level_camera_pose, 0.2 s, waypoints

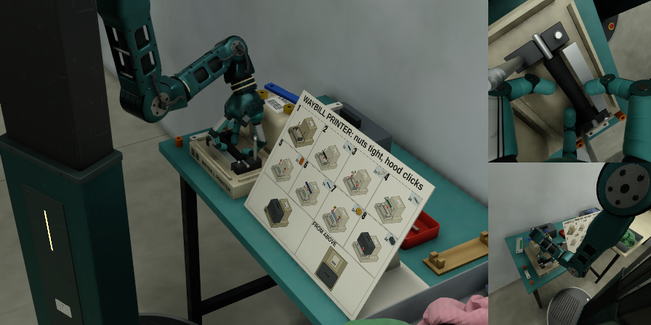R -25 938 1471, -23 97 -12, -85 -14 51, 44, tips 0 -30 137, 27 15 136, -26 15 137. Base. Camera 994, 0 55 83, 100 0 0
R494735618477597488415486551044t500500500i500500500m500500500 B500500500

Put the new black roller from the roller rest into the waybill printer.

R494731618477597488415486551044i501501501
